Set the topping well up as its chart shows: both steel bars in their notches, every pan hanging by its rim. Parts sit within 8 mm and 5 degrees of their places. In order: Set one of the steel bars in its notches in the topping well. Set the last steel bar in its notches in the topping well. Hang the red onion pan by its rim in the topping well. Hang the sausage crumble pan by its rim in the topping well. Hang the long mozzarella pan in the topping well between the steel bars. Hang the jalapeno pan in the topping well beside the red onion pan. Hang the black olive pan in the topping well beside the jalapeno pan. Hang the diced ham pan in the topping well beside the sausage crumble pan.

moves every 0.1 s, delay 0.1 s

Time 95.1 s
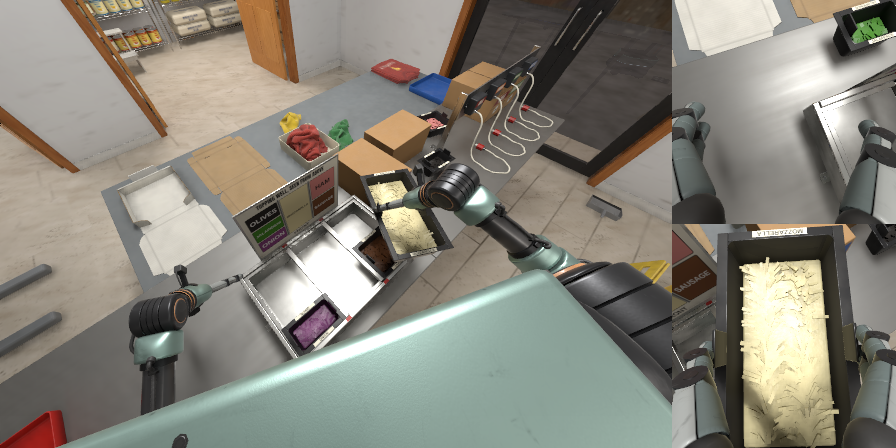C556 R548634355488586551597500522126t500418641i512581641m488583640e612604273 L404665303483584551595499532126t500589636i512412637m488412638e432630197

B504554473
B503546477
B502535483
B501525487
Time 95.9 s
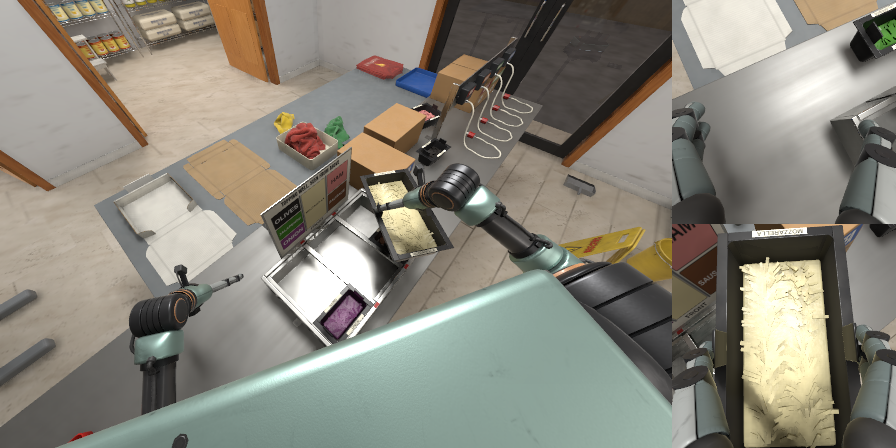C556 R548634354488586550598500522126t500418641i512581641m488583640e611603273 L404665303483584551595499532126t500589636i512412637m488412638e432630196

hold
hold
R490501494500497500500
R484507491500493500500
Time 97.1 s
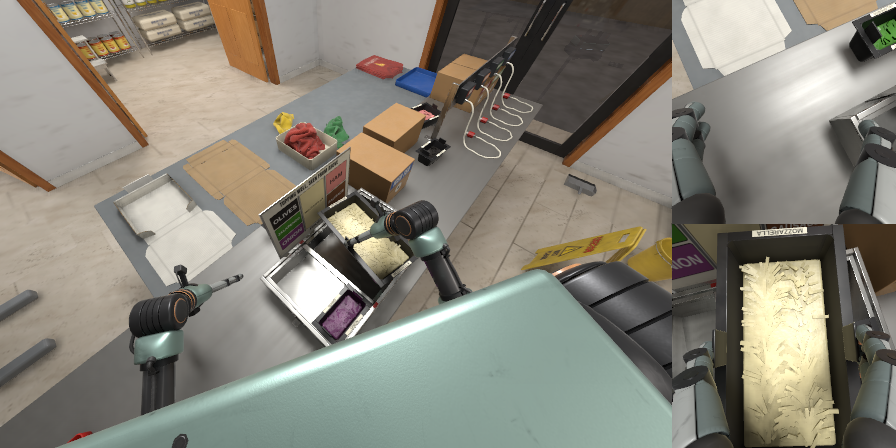C556 R517656341465585539575500567126t500418641i512581641m488583640e569631250 L404665303483584551595499532126t500589636i512412637m488412638e432630196

R475516488500487501500
R483509492500491501500t500522508i500481507m500481508
R493503495
hold
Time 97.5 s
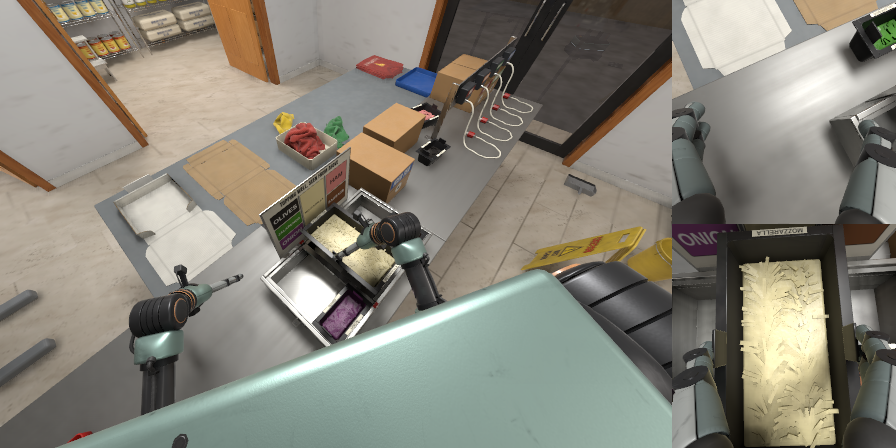C556 R510661339461585535567500574126t500418641i512581642m488582640e559632246 L404665303483584551595499532126t500589636i512412637m488412638e432630196

hold
hold
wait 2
R501497499
R502497500
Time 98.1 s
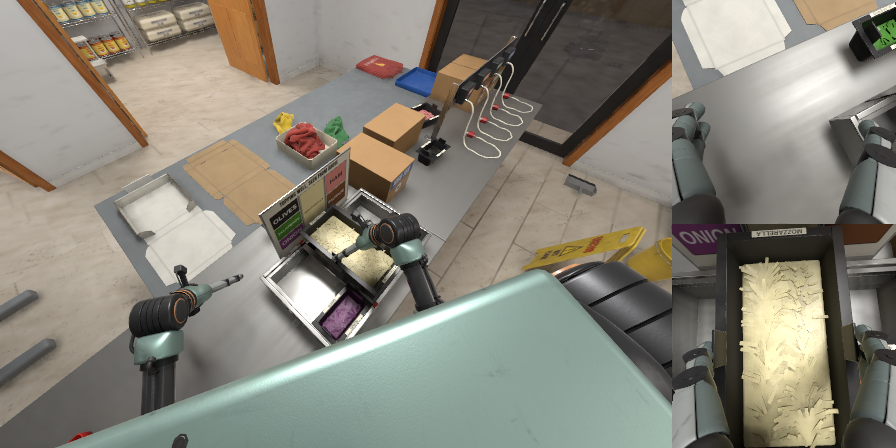C556 R510661339461585535567500574126t500418641i512581642m488582641e559632245 L404665303483584551595499532126t500589636i512412637m488412638e432630196

hold
hold
hold
R503505499
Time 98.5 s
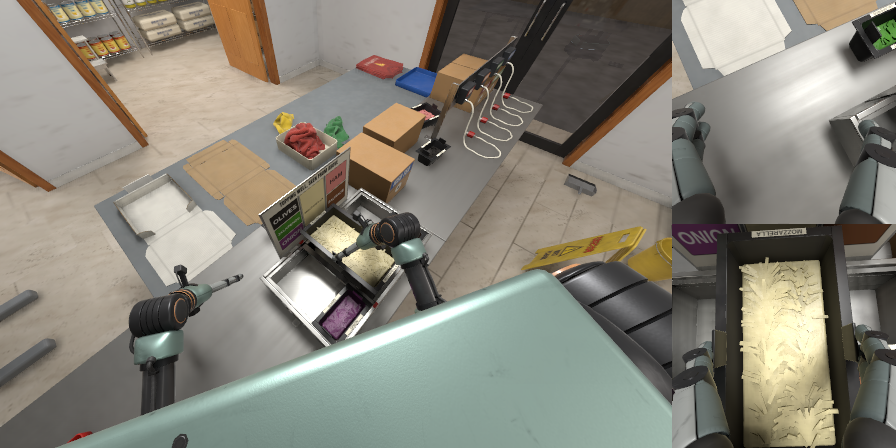C556 R511661339461585535567500574126t500418641i512581642m488582641e560632246 L404665303483584551595499532126t500589636i512412637m488412638e432630196

R505513499
R505523499
R503529499
R501530498
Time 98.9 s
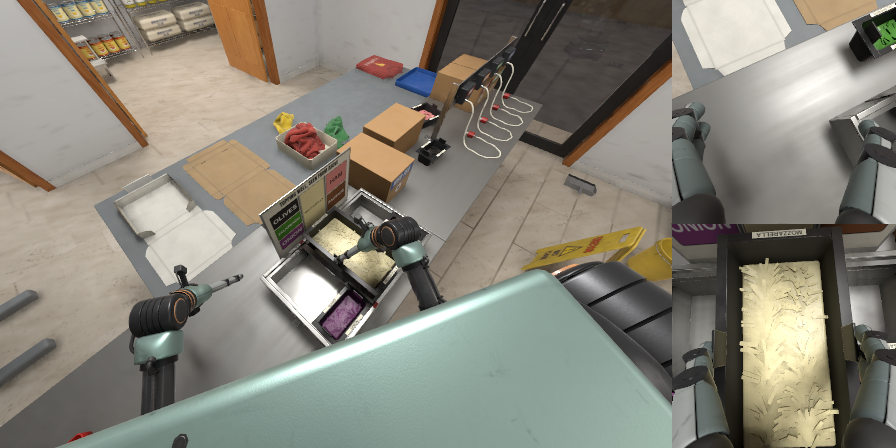C556 R512671339461585535567500574126t500418641i512581642m488582641e562631245 L404665303483584551595499532126t500589636i512412637m488412638e432630196

R500525498
R500520498
R500515499
R501510499
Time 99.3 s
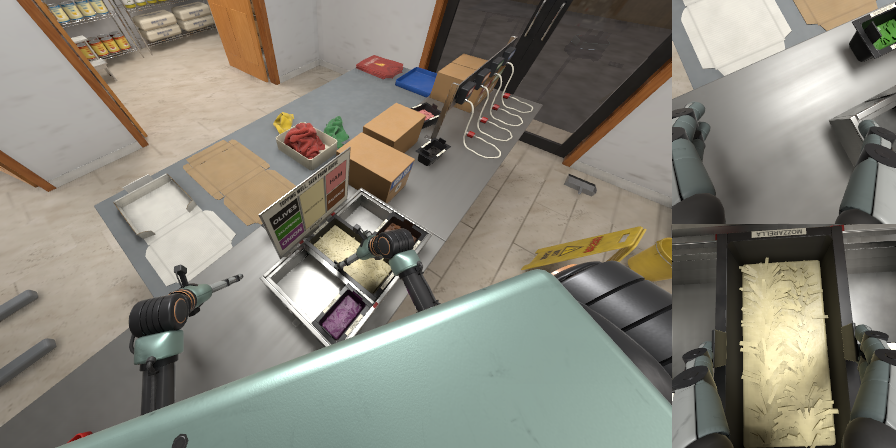C556 R512681339461585535567500574126t500418641i512581642m488582641e561631243 L404665303483584551595499532126t500589636i512412637m488412638e432630196

R501506499
hold
hold
R500500498t500517507i500487505m500486506 L502500504500499498500t500496503i500503503m500505504
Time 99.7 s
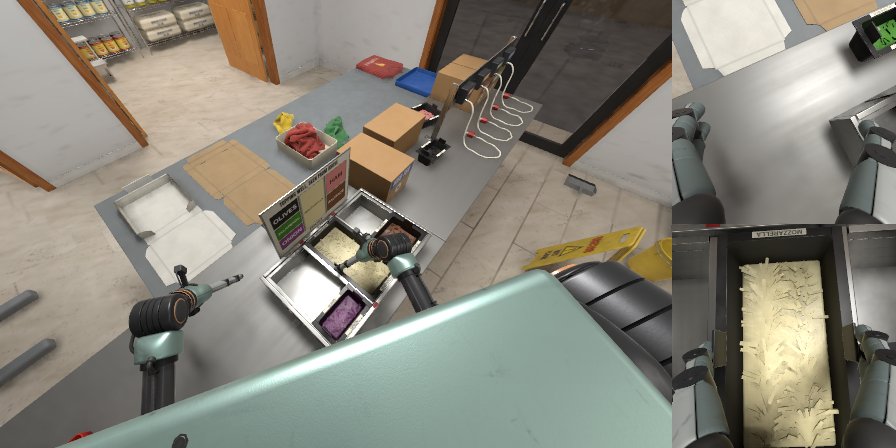C556 R512683339461585535567500574126t500418641i512581642m488582641e561631243 L404665303483584551595499532126t500589636i512412637m488412638e432630197

Rt500506503i500496502m500496502 L505501510500497496500t500489508i500511508m500513508
Rt500499500i500501500m500501500 L508502519500495494500t500489508i500512508m500513508
R501498499t500498499i500502499m500502499 L510502527500494491500t500488507i500514507m500514506
R501490499t500497498i500503498m500502498 L512503531500493490500t500488503i500515504m500512503
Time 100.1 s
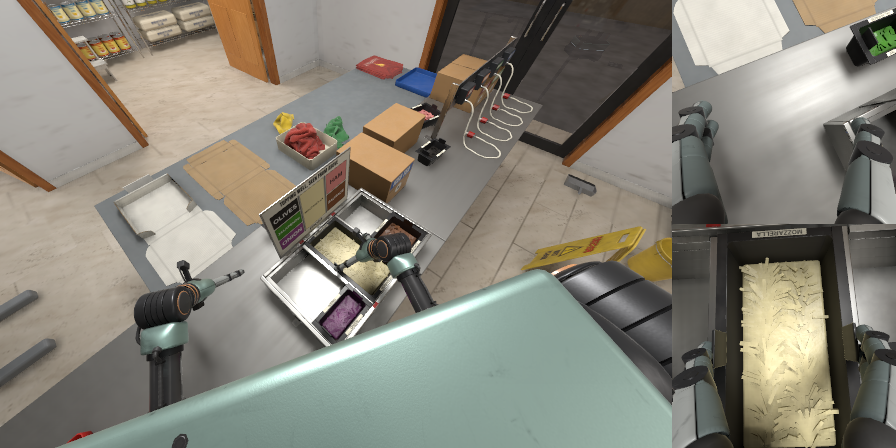C556 R512683340461585535567500574126t500415640i512583641m488585640e561631244 L407666311488586550592491538126t500579644i512423645m488424645e436632207

R501479500500499500500t500498498i500503498m500502498 L512503531501493489500t500489501i500513501m500511501
R503466504t500497497 L512503531502493489500t500494500i500513500m500512500
R506456511500498500500t500497498i500503498m500501500 L513503532502493489500i500511500m500511500
R510454517500497500500i500503498m500501500 L513503532502493489500t500498500i500512500m500512500
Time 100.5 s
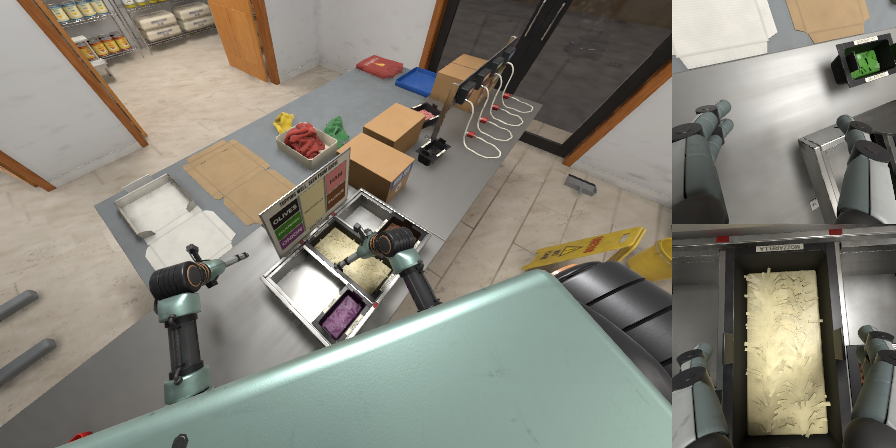C556 R513670342460585535566500575126t500412637i512585639m488587638e565631248 L412668325496586551585476547112t500569646i512439647m488439647e439633221

R512455522500496501500t500498499m500501500 L513503532502493489500t500491500i500512500m500512500
R513455526501496501500 L513504533503493489500t500489500i500512500m500512500
R514456526501496500500i500501499 L512504533503493489500t500489500i500512500m500512500
R514456525500496500500 L512504531503493489500t500491500i500512500m500512500
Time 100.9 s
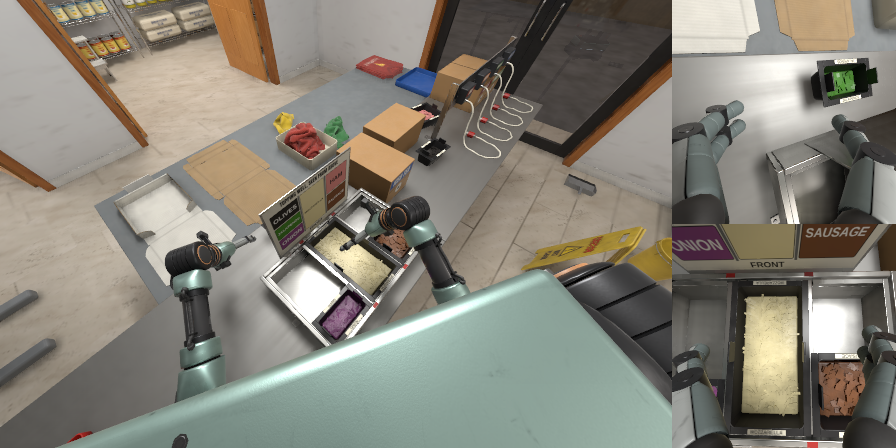C556 R518654351458585533562500578126t500411636i512588638m488588638e577628265 L417670337504585553576463554091t500560646i512452647m488451647e439631232

R514455526500496501500 L512503531504494489500t500491500i500512500m500512500
R514457526500496501500 L512503531505494490500t500491500i500512500m500512500
R513458526500495500500 L512503531505494491500t500490500i500505500m500505500
R513459526501495500500 L511504529505494491500t500490500i500505500m500505500
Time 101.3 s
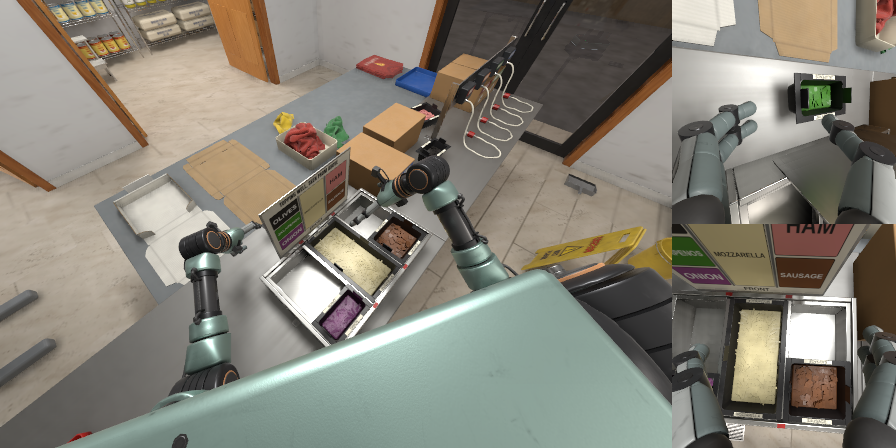C556 R524635362456584530557500582126t500411636i512588637m488588638e587619284 L422672351511580558563449558067t500549646i512465647m488465647e440629242

R513460525501496501500 L509503526504495492500t500490500i500503500m500503500
R510470518 L507502518503497494500t500489500
R506479512500498500500 L505500511503498496500t500498500i500503500m500503500
R502489504 Lt500491498i500509498m500509498
